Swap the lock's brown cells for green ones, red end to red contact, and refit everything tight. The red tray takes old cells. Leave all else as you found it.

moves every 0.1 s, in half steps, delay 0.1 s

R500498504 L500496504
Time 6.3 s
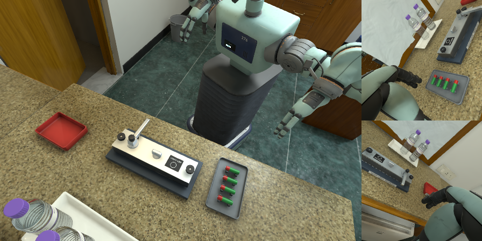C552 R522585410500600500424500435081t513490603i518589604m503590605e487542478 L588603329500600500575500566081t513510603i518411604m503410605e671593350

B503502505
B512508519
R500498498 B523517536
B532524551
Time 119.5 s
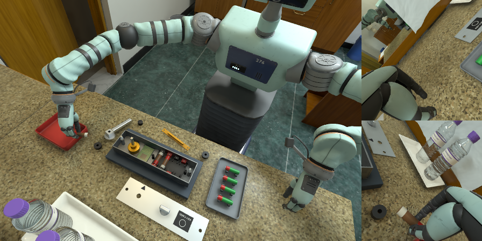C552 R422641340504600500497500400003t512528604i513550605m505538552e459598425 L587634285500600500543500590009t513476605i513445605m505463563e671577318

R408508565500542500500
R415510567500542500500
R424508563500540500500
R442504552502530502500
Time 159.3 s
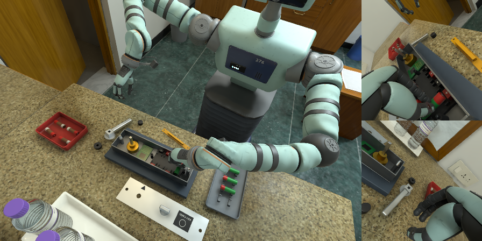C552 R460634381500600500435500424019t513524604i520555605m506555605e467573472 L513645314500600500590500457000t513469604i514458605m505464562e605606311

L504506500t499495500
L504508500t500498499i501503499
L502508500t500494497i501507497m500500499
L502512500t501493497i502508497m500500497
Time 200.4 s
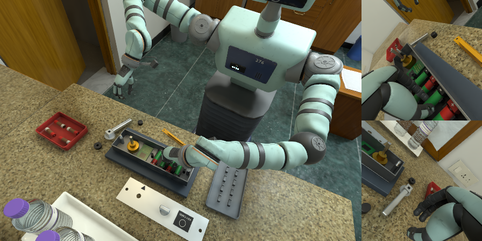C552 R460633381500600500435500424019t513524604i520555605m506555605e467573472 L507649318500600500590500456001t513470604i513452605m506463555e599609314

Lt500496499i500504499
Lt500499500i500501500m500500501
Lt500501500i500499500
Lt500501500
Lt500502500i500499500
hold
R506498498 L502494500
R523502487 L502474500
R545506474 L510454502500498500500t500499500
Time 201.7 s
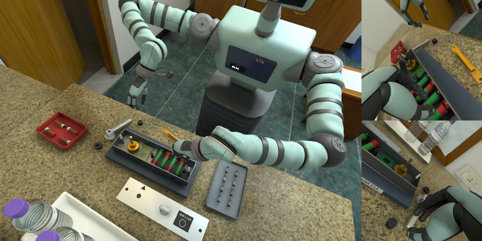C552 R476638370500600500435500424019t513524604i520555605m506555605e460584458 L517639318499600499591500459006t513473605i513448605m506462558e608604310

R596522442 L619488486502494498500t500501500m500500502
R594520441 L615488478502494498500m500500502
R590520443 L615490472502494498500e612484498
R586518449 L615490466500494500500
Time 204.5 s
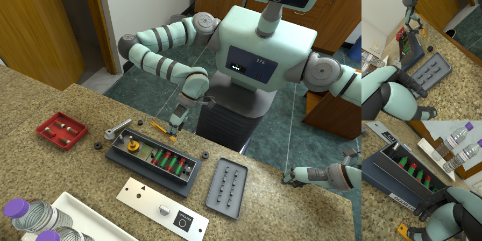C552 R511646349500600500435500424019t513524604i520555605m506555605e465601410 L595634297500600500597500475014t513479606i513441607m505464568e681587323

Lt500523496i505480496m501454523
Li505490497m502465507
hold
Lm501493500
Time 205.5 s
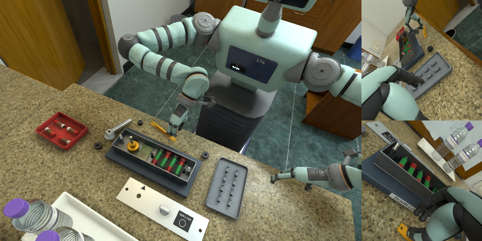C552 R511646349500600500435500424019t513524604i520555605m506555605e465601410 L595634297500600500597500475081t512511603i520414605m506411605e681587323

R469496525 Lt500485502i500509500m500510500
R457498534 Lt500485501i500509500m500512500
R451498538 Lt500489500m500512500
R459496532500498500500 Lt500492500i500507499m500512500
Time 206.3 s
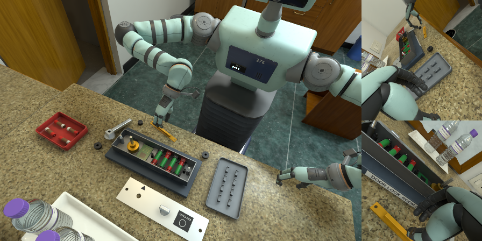C552 R498646358500600500436500423019t513524604i520555605m506555605e459599429 L594634297500600500597500475040t513487605i520434606m505435606e681587323

hold
R500500502 Lt500499499i500502499m500502499
R500516502 Lt501495499i500504499m500504499
R500532502 Lt500499500i500500499m500501500
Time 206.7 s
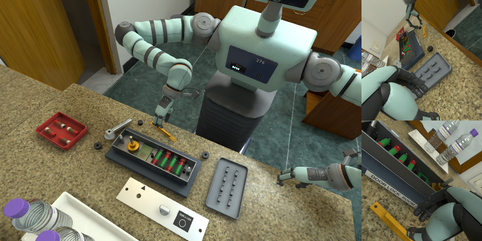C552 R497647358500600500436500423019t513524604i520555605m506555605e459599429 L594634297500600500597500475035t513485605i520437605m505437605e681587323

R500536502 Lm500499500
R502532502 Li500499500
R502524502 Lm500499500
R500518502t500502500i500497500m500498500
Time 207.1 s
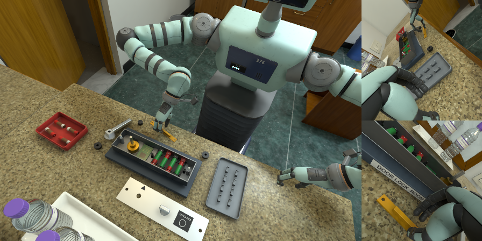C552 R497655358500600500436500423019t513524604i520555605m506555605e459604429 L594634297500600500597500475034t513484605i520438605m505437605e681587323

R500510502t500504500i500495500m500496500
R500502502t500504500i500495500m500496500
Rt500504500i500495500m500495500
Rt500504500i500495500m500495500
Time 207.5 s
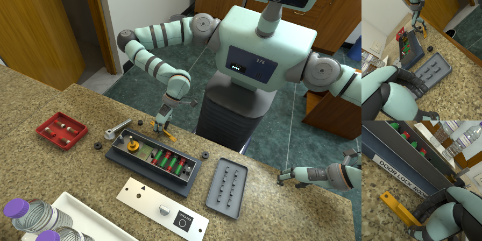C552 R497658358500600500436500423010t513528604i520550605m506551605e459606429 L594634297500600500597500475034t513484605i520438605m505437605e681587323

Rt500504500i500495500m500495500
R502498502t500504500i500494500m500495500
R502494502t500502499i500498499m500499499
R502474500500498500500t500508497i499497498m499497498
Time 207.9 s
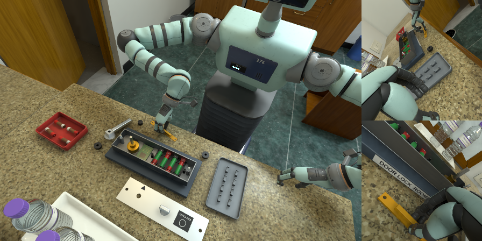C552 R497657358500600500436500423006t513529605i520546606m506548606e459606429 L594634297500600500597500475034t513484605i520438605m505437605e681587323

R500448494500496500500t501513495i498495497m499496497
R505430470500490500500t502514495m499495497
R510422444500486500500i499493498m500494498
R513430420500484500500
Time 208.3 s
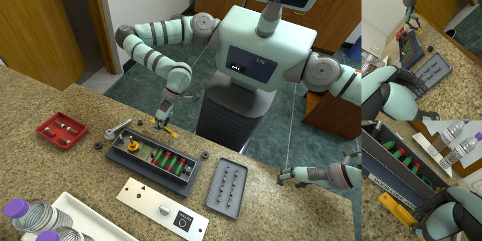C552 R498646353500600500440500420004t513531604i520547605m505547605e459601427 L594633297500600500597500475034t513484605i520438605m505437605e681587323

R514444404498484500500
R516460399498484500500i498493497m499494497
R518474399498484500500
R515496411498486500500
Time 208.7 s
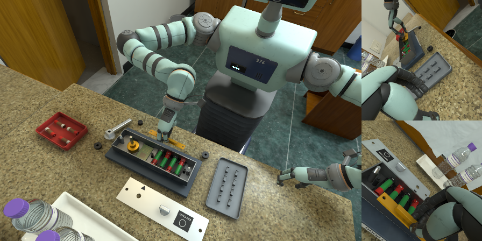C552 R502635332500600501450501413003t513531604i520546605m505547605e464598412 L594634297500600500597500475034t513484605i520438605m505437605e681587323

R511518430498488500500
R505532464
R502538492
R500524502
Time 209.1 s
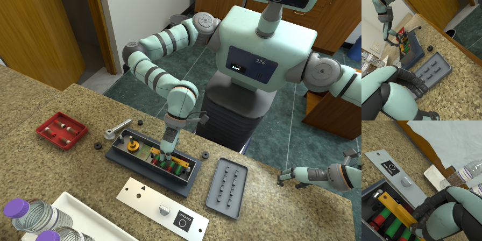C552 R504641319500600501456500410003t513531604i520546605m505547605e470604401 L595634297500600500597500475034t513484605i520438605m505437605e681587323

R500506502498498500500
hold
hold
R498500504494502502500
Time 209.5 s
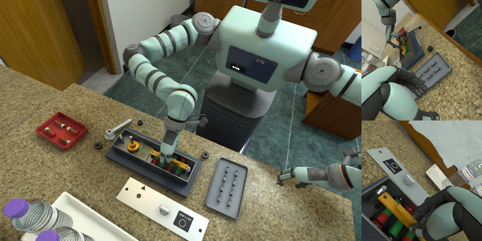C552 R504642319500600500457500410003t513531604i520546605m505547605e470605401 L595634297500600500597500475034t513484605i520438605m505437605e681587323

R496506506490504504500
R498512506
R500516504
R500510502
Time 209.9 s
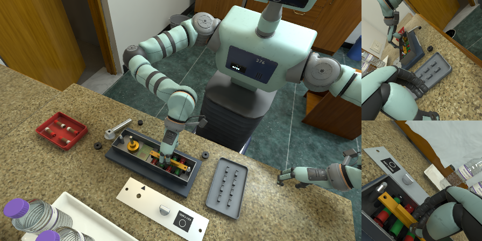C552 R503644319498600495456495411003t513531604i520546605m505547605e470607403 L595634297500600500597500475034t513484605i520438605m505437605e681587323

hold
hold
hold
Rt500506498i499496499m500497499
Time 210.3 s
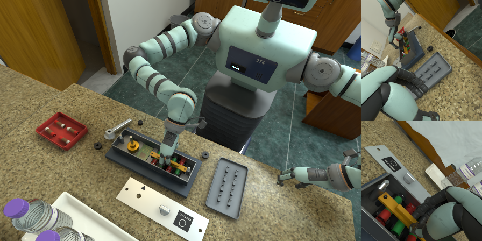C552 R503646319498600496456495411003t513531604i520547605m505547605e470608403 L595634297500600500597500475034t513484605i520438605m505437605e681587323

Rt499500500i500499500m500499500
Rt500499500i500501500m500501500
Rt500498500i500502500m500502500
Rt500498500i500502500m500502500
Rt500497500i500503500m500503500
Rt500496500i500506500m500506500
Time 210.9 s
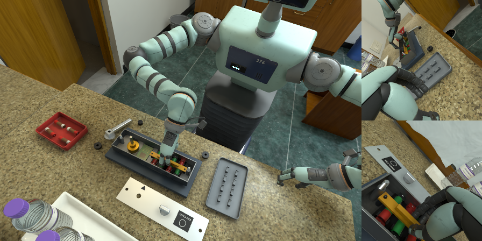C552 R503646319498600496456495411008t513528604i520549606m505549605e470608403 L595634297500600500597500475034t513484605i520438605m505437605e681587323

hold
Rt500497500
hold
R500486502
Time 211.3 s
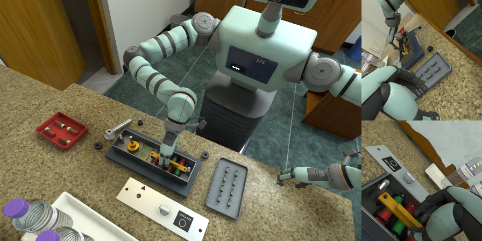C552 R503646319498600496456495411017t513525604i520554606m505555605e470608403 L595634297500600500597500475034t513484605i520438605m505437605e681587323

R500464502
R499452484t500497500i500503499m500503500
R496452450502500498500
R493470422
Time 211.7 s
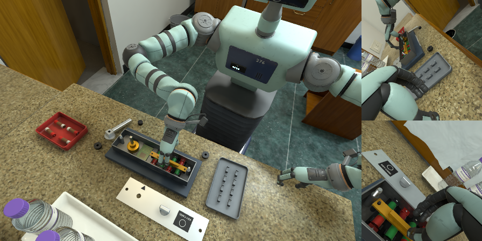C552 R503640318498600496456495411020t513523604i520555606m505555605e470604401 L594634297500600500597500475034t513484605i520438605m505437605e681587323

R493500406502498500500i500501500
R494520404502498500500
R493530410502500498500
R493532426500500500500
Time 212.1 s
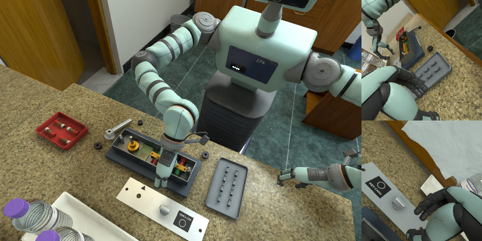C552 R502639298500600499456499410024t512521604i520558605m505558605e482604388 L595634297500600500597500475034t513484605i520438605m505437605e681587323

R494526446
R497516468498500500500
hold
hold
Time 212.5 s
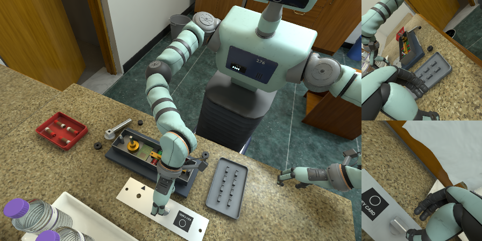C552 R501645284500600500456501410024t512521604i520558605m505558605e493605379 L595634297500600500597500475034t513484605i520438605m505437605e681587323

R498498504
hold
R500508504
R500524504
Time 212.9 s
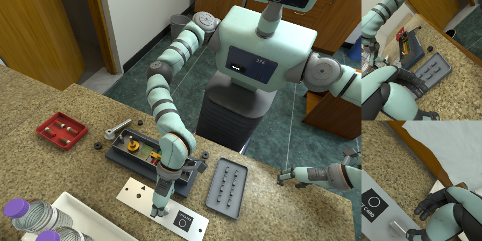C552 R501645284500600500456500410024t512521604i520558605m505558605e494605379 L595634297500600500597500475034t513484605i520438605m505437605e681587323

R500534504500502502500
R500534502
R500528502
R500522504
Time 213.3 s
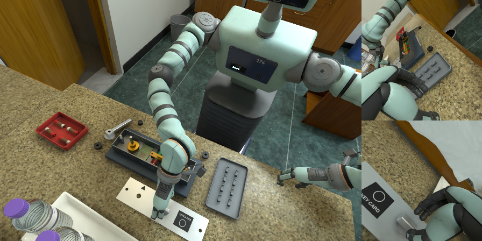C552 R501652284499600500456500410024t512521604i520558605m505558605e495608379 L595634297500600500597500475034t513484605i520438605m505437605e681587323

R500514504t500504500i500496500m500495500
R500504504
R500500504t500504500i500496500m500495500
Rt500504500i500496500m500495500
